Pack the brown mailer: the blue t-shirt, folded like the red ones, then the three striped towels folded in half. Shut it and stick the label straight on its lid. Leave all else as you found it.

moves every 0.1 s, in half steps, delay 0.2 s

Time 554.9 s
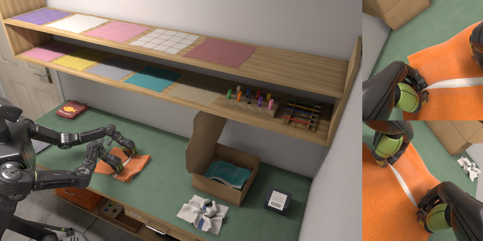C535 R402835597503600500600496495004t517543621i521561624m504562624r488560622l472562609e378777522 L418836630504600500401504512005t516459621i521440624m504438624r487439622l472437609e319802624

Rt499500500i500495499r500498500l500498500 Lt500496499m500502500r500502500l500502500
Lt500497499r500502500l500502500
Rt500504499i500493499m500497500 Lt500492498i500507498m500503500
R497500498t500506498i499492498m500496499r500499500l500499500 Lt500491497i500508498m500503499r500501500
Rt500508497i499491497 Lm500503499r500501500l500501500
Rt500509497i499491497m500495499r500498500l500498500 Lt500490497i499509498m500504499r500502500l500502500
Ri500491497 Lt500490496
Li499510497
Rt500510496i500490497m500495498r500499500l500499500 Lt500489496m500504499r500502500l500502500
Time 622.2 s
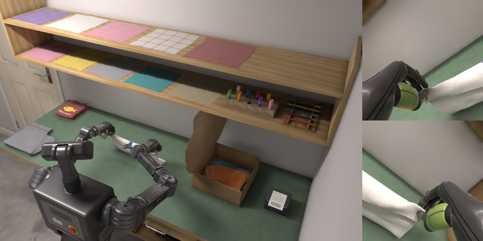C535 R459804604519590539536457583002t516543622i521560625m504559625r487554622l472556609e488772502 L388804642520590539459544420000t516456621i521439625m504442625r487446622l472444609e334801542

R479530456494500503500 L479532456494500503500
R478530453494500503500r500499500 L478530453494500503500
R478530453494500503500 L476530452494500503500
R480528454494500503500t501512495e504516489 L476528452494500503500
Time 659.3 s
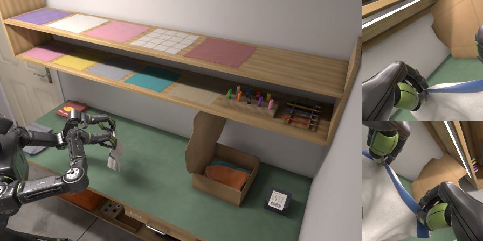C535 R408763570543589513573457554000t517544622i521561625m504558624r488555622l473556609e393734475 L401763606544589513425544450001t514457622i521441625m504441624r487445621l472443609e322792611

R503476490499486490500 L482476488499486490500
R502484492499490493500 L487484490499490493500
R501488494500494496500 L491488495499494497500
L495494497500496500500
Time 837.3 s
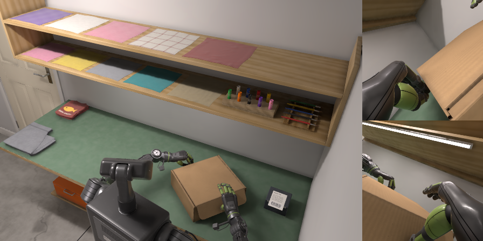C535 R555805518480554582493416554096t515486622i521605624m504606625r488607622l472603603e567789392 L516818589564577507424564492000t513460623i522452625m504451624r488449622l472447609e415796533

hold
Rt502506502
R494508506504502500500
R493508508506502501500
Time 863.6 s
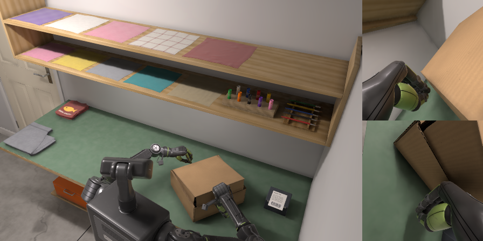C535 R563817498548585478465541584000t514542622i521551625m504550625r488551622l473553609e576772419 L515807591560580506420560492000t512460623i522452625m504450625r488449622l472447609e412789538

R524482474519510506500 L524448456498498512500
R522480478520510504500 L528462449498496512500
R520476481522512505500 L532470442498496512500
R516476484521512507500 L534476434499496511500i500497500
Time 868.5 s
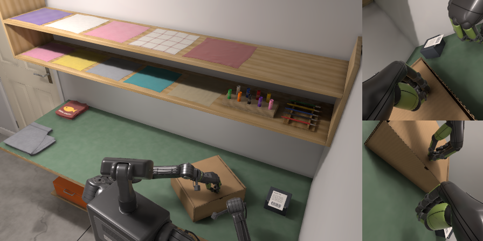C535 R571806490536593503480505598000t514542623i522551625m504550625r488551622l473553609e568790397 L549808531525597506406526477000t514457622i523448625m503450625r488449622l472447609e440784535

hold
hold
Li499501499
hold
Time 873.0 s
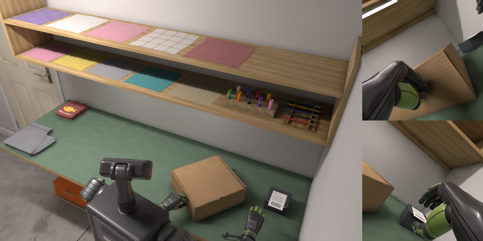C535 R593806489533561572526421555040t515520624i521574625m504575625r488575622l473577609e530815381 L509825520555571545445571455000t513458623i521450625m504450625r488449622l472447609e400808519

L531498494500496500500
L531498497
L532498500
L532498500500498500500
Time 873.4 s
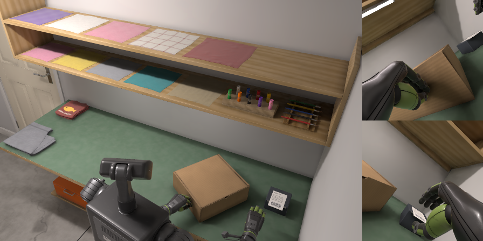C535 R593806489533561572526421555040t515520624i521574625m504575625r488575622l473577609e531815381 L516825519554571546446571454000t513458623i522450625m504451625r488449622l472447609e407811517

L531498501
L533498502498498499500t500499499m499499500
L532498504498498499500e536500497
L532498504500498500500e537498500
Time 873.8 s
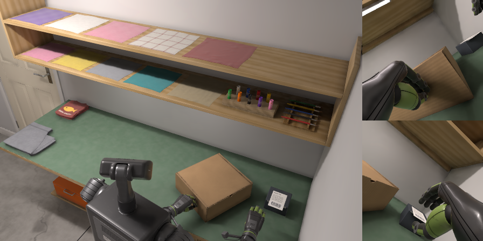C535 R593806489533561572526421555040t515520624i521574625m504575625r488575622l473577609e531815381 L523825519553571547447571453000t513458623i522449625m504451625r488449622l472447609e414813515

L533498507500498500500
L534498510500498500500
L534498510500498500500
L533498511500498500500
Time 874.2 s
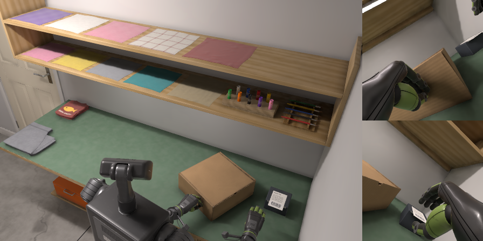C535 R593806489533561572526421555040t515520624i521574625m504575625r488575622l473577609e531815381 L530824520553570548448571452000t513459622i522450625m504452624r488449622l472447609e421813514

L533500514499498502500
L533500514499498502500
L534498517500498500500
L534498517500498500500
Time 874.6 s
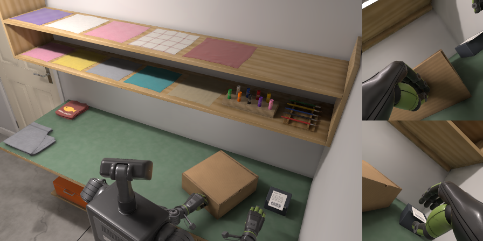C535 R593806489533561572526421555040t515520624i521574625m504575625r488575622l473577609e531815381 L538825522551571549448571451000t513459622i522450625m504452624r488449622l472447609e428812513

L533498518500498500500i500502499e534488501
L531498517500498500500e531488501
L529500518500498500500e528490499
L522500514m500498501e521492500
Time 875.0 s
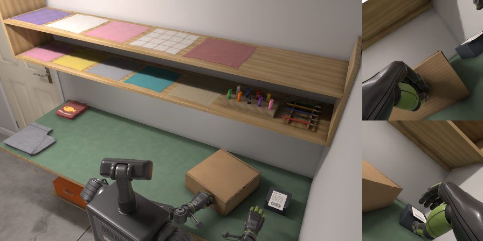C535 R593806489533561572526421555040t515520624i521574625m504575625r488575622l473577609e531815381 L545824525550571550449571451000t513459623i522450625m504452624r488449622l472447609e435810513

L512498511
L506498506i499502499
hold
hold
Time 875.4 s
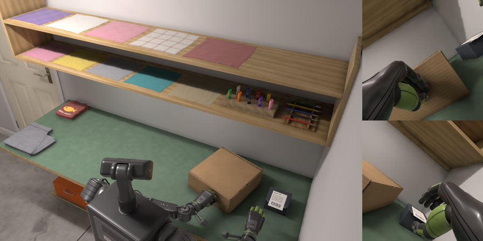C535 R593806489533561572526421556040t515520624i521574625m504575625r488575622l473577609e531815381 L549824528550571550450571450000t513459622i522450625m504451625r488449622l472447609e438809513

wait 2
L500498500
L506498501500498500500
L515498502
L521498503500496500500
L528498504
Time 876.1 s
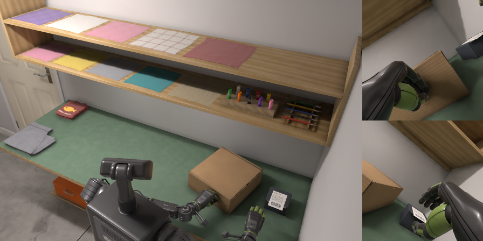C535 R593806489533561572526421555040t515520624i521574625m504575625r488575622l473577609e531815381 L550824528550571550450571450000t513459622i521450625m504451625r488449622l472447609e440809512

L529498505500496500500
L530498503498496499500m500499500e539482496
L531500501498496499500e543472505
L532500504500496500500e544468506
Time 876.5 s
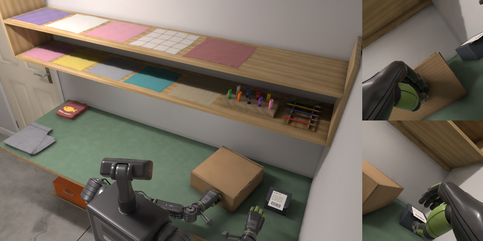C535 R593806489533561572526421556040t515520624i521574625m504575625r488575622l473577609e530815381 L556825529548571552452571448000t513459622i521450625m504451625r488449622l472447609e447806510

L532498504500496500500e545468502
L532498504499496502500e544468499
L530498503499496502500e543466497
L527498501e539472492
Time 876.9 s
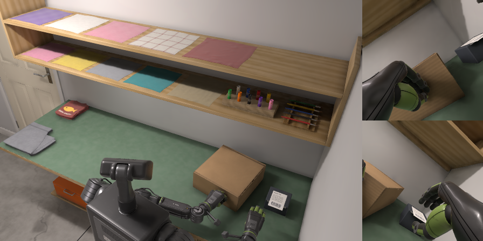C535 R593806489533561572526421555040t515520624i521574625m504575625r488575622l473577609e530815381 L563825530547570554454571447000t513459623i521450625m504451624r488449622l472447609e457800510

L522498501500498500500e531478490
L515500502500498500500e524482493
L510498503e518486496
Le510492499
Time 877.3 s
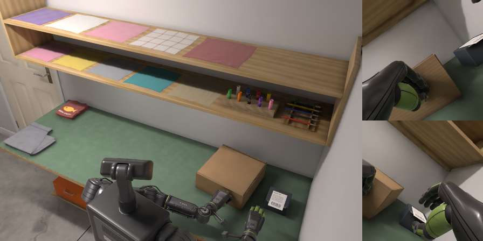C535 R593806489533561572526421555040t515520624i521574625m504575625r488575622l473577609e530815381 L569825530545571555455571445000t513459623i521450625m504451624r488449622l472447609e463795509

hold
hold
L492494493
L483488486499504502500
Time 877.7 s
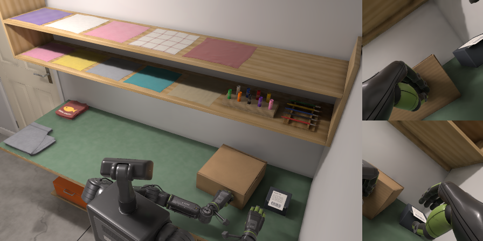C535 R593806489533561572526421555040t515520624i521574625m504575625r488575622l473577609e530815381 L570824531545571555456571445000t513459623i521450625m504451624r488449622l472447609e464794509

L470478479496508503500
L461466476495512504500
L458450488495518504500m501501500
L459434504495524504500e452476570
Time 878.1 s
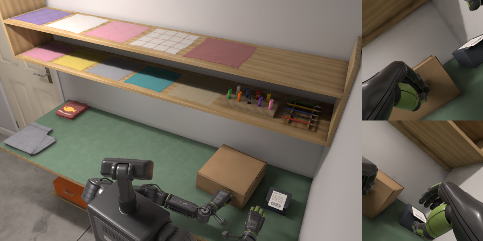C535 R593806489533561572526421555040t515520624i521574625m504575625r488575622l473577609e530815381 L566821527546572552452569446000t513459622i521450625m504450625r488449622l472447609e458795514

L457424515496526507500e448460577
L454422520496526507500e446456573
L452428524494526506500e440454567
L450440525495526504500e436454563
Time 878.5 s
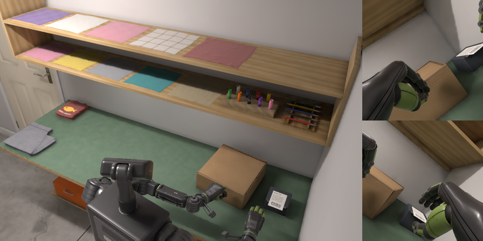C535 R593806489533561572526421555040t515520624i521574625m504575625r488575622l473577609e530815381 L557808528550576541441565452000t513459622i521450625m505450625r488449622l472447609e447788529

L448454528497524505500
L448466533500524504500t501498500
L449470538500522504500
L450474545500522504500
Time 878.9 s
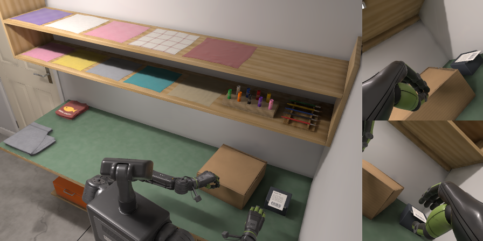C535 R593806489533561572526421555040t515520624i521574625m504575625r488575622l473577609e530815381 L547797533553579529430561462000t513459622i521450625m505450625r488449622l472447609e432779541

L449476551500522504500e422440532
L447480555497522505500
L446482559497522505500
L446484564499522506500
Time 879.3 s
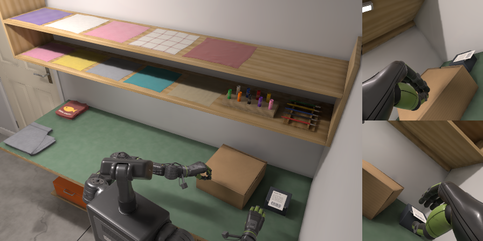C535 R593806489533561572526421555040t515520624i521574625m504575625r488575622l473577609e531815381 L536791543555581520423558474000t513459623i521450625m505450625r488449622l472447609e415767548

L448486565500522504500
L449490563498520503500
L455494557498518503500
L465496551498514503500
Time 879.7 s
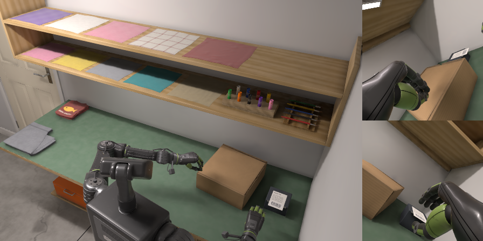C535 R593806489533561572526421556040t515520624i521574625m504575625r488575622l473577609e531815381 L525788556554583510418555486000t513459623i521450625m505450625r488449622l472447609e404749550

L469496547498510503500
L471496539500508504500e523428488
L477500524500506504500e511466492
L487502511e511486497
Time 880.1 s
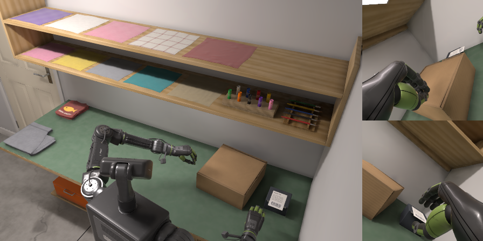C535 R593806489533561572526421556040t515520624i521574625m504575625r488575622l473577609e531815381 L517787568554584504416554494000t513459623i521450625m505450625r488449622l472447609e407727548

L494500503
hold
L499498497
hold
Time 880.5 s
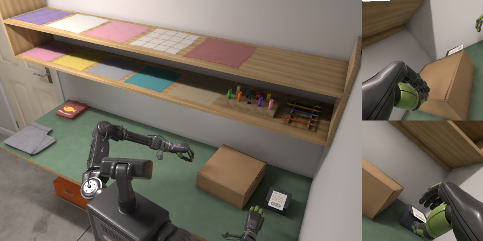C535 R593806489533561572526421556040t515520624i521574625m504575625r488575622l473577609e531815381 L515787570553585503415553495000t513459623i521450625m505450625r488449622l472447609e407725548

hold
L499498497
L500498496
hold
hold
